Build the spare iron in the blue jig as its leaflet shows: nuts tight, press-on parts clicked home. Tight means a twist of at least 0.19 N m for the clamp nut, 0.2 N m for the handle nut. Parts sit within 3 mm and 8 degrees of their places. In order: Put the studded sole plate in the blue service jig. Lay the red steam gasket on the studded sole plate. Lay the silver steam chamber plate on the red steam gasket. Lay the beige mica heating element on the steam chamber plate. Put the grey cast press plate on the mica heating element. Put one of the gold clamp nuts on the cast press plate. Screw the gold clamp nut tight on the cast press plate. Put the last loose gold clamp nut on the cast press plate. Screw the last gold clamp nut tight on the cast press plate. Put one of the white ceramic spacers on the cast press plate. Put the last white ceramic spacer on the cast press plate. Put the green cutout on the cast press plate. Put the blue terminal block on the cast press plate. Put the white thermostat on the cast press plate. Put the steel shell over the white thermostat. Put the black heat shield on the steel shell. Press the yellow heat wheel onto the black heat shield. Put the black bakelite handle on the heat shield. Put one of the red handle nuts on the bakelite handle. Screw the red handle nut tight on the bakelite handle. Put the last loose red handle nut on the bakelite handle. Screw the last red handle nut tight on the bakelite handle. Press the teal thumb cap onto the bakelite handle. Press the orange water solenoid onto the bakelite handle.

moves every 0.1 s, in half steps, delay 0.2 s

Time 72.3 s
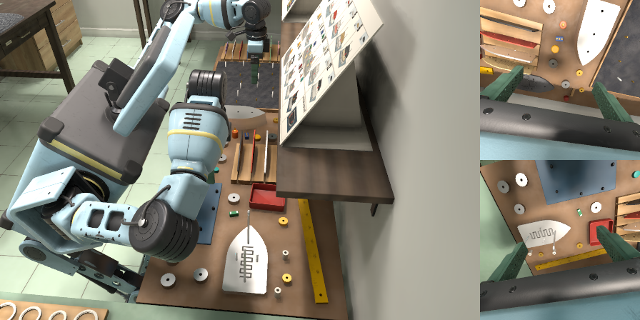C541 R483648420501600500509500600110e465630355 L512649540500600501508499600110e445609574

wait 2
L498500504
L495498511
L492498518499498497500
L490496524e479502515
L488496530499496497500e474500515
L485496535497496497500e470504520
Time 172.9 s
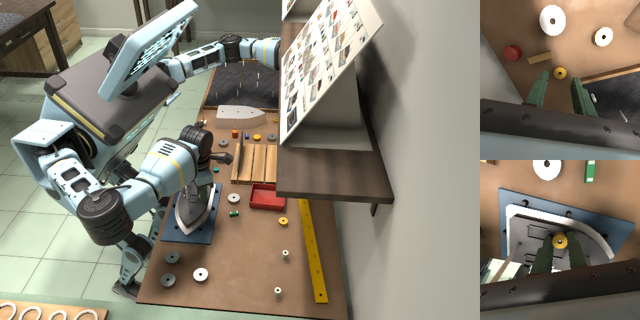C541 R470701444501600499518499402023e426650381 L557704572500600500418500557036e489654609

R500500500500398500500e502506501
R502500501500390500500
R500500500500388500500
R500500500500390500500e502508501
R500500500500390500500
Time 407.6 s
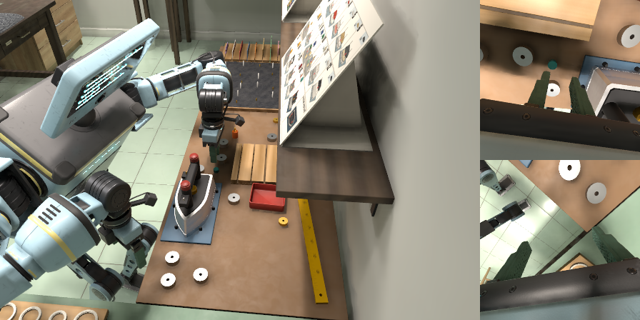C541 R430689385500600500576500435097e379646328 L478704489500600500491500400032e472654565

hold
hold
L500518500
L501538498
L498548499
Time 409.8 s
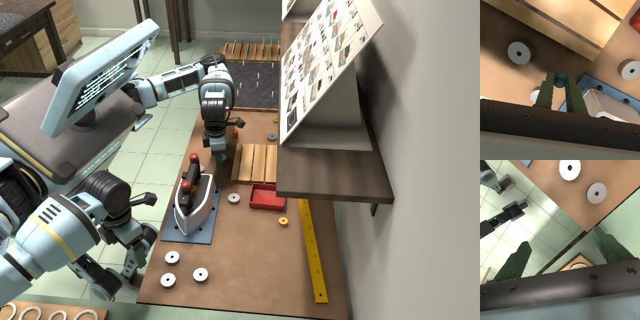C541 R430689385500600500576500435097e379646328 L483698478504600502530500405019e477651556

L497436419498460495500
L486438418498464495500e511450416
L479438420500466496500e504446413
L470438420499466497500e499452415
L465442423496468498500e493456419
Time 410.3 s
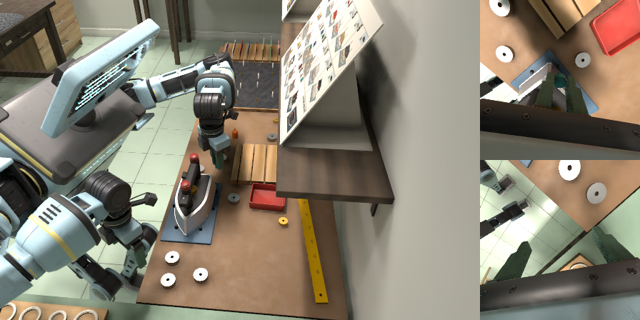C541 R430689385500600500576500435097e379647328 L481683458508600503560498420019e481639533

L460444425496468498500e487456423
L453448426496468498500e481458421
L447454426497466501500e475458420
L443462424497462501500
L448484428495454502500
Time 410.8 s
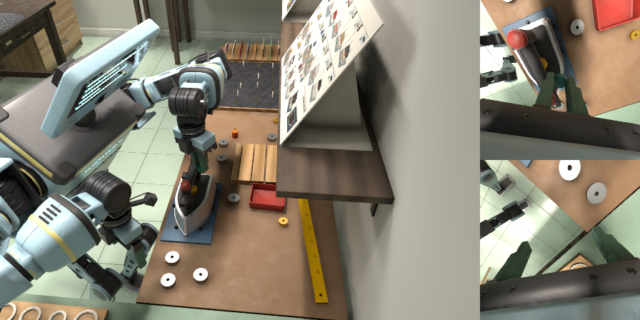C541 R430689385500600500576500435097e379647328 L467667435507600503584496446019e477627510

L455512436493448506500
L477552456492446508500
L498578478494452510500e513530495
L507558494495470507500
hold
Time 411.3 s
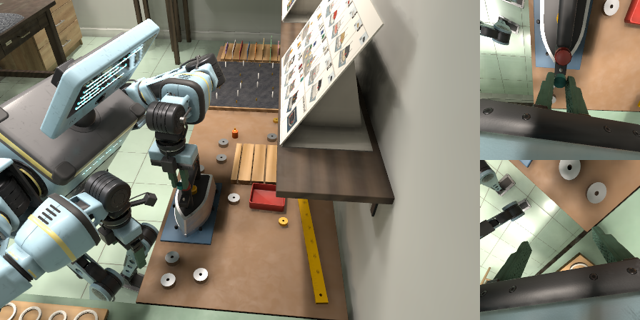C541 R430690385500600500576500435097e379647328 L460675423501600501599499485019e474627498

hold
hold
L500508500502500501500
L500516500
L500520500
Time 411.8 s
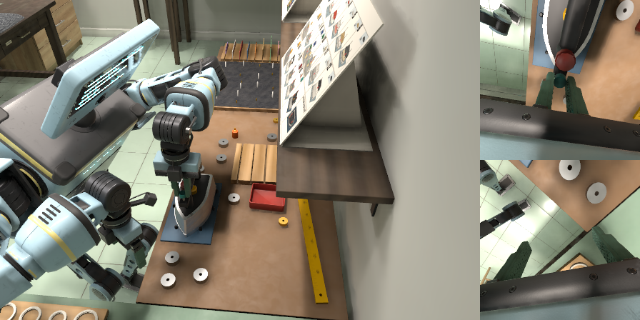C541 R430689385500600500576500435097e379647328 L461679423500600500599500490019e475629499

L500518500
L500518500
L500514500
L500514500
hold
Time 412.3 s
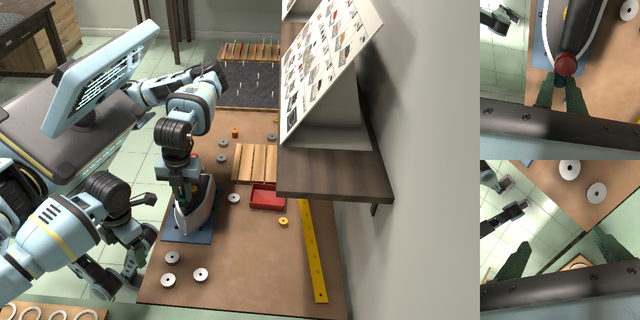C541 R429689385500600500576500435097e379647328 L461682423501600500599499490019e476631498

hold
L500504500
L500498500
L500496500
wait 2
L500496500500500500514
L500496500500500500508
hold
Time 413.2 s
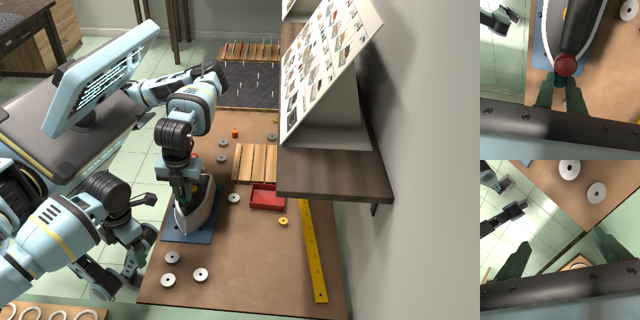C541 R430689385500600500576500435097e379647328 L461682423500600500599500490020e476631498

L500498500
hold
hold
hold
L500470500
L500442504499494502500
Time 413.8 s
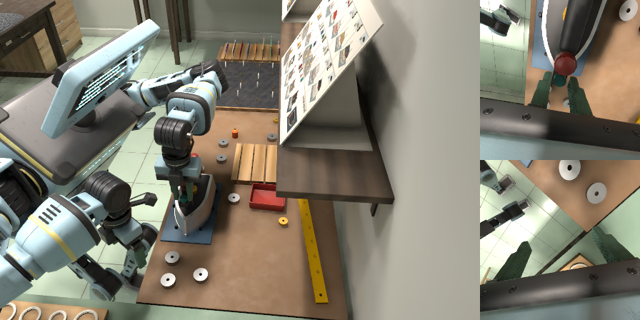C541 R430689385500600500576500435097e379647328 L461681423500600500599500490027e476630498

L508440532497472501500e493464536
L519454562496450500509e501466570
L527468585496444500500e506480594
L531480597497448503500e506492604
L532490605498452504500e502498609
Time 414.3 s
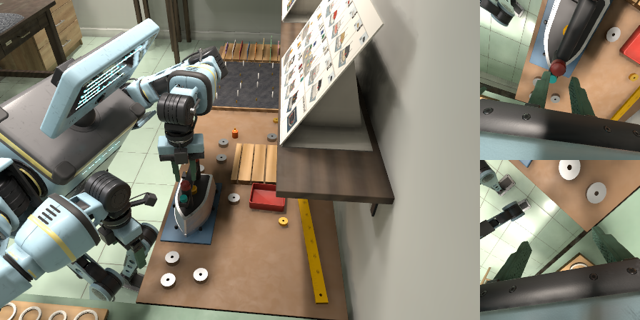C541 R430690385500600500576500435097e379647328 L465668438500600497597501525036e475623512

L531494606499454502500e504516606
L531498606501454503500e503532601
L534504605501454503500
L532508605501454503500
L530512606502452501500
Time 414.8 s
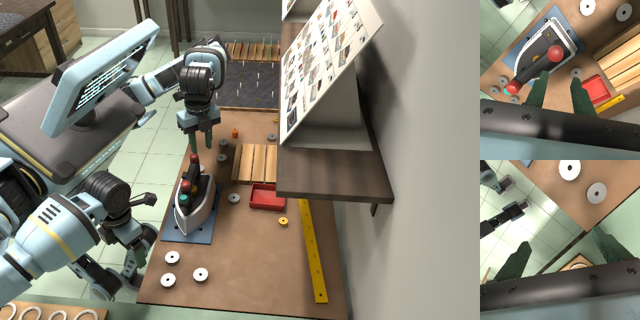C541 R430689385500600500576500435097e379646328 L473667464499600496579503561036e475628541

L530518606502452501500
L528522603501450503500e465534589
L528528603501448503500e463542584
L527530600502448501500e462554580
L528538599504446502500e459552572
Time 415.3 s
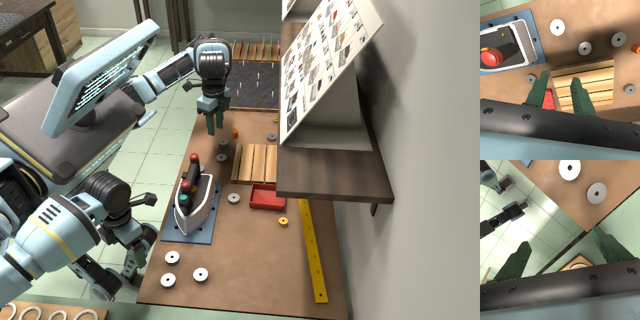C541 R430689385500600500576500435097e379647328 L481672492500600496543504590036e467638567

L527542596504444502500e453544567
L525546595504442502500
L524552593502442501500
L524558593502440501500
L524560588504438502500
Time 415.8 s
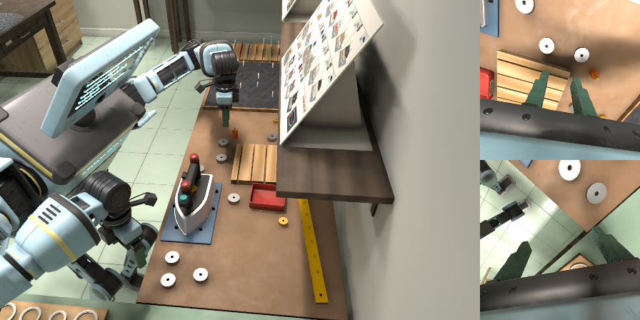C541 R430689385500600500576500435097e379647328 L489686521500600498485502599036e454652585

L523560585504436500500
L520556578503442499500
L512536548503464499500
hold
hold
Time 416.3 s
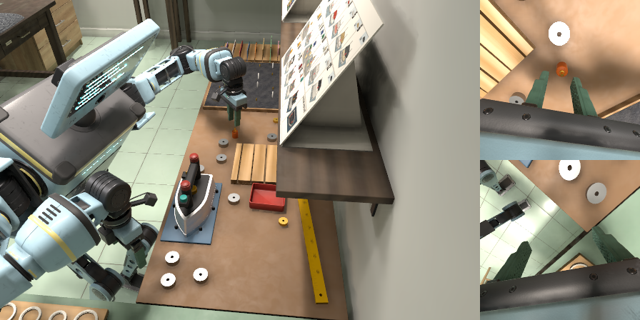C541 R430689385500600500576500435097e379647328 L493699540500600500442500582036e442660594

L501498498500500500500
L500502500
L500518500
L500534500
L500540500
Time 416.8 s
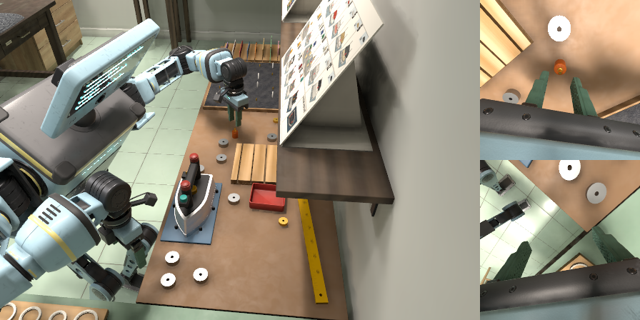C541 R430689385500600500576500435097e379646328 L493700540500600500442500581036e442660594

L500542500
L501542498498500499500
L499538497
L500522500
hold
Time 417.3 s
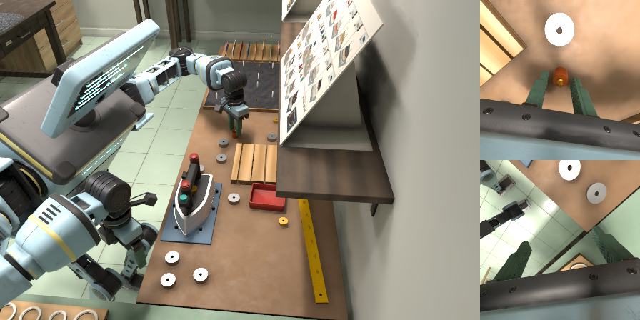C541 R430689385500600500576500435097e379647328 L493712539500600500442500582036e440662595

L500500500
L500500500500500500464
hold
hold
hold
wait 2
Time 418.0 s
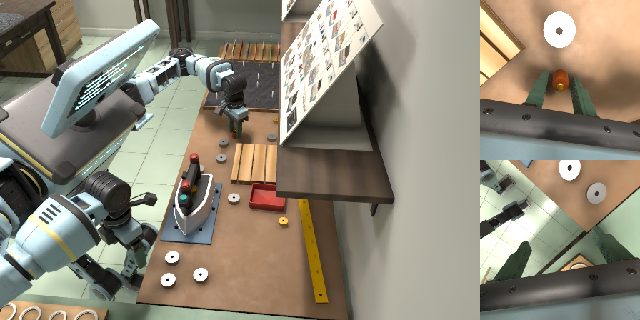C541 R430689385500600500576500435097e379647328 L493712540500600500442500582023e440662595

hold
hold
L494472500502506505500
L482446497504512512500
L449446481504520521500
L417460465504528528500
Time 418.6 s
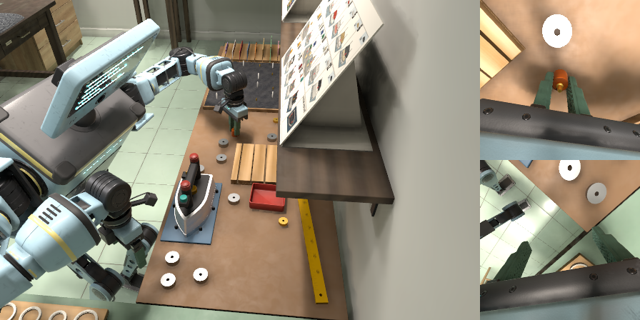C541 R430689385500600500576500435097e379646328 L490705539494600501447496585022e441661594

L407468452504528528500
L409472442503524525500
Re499500502 L416474432500522520500e537476474
L423474424498520516500e542470468
L432474419496518514500e552468459
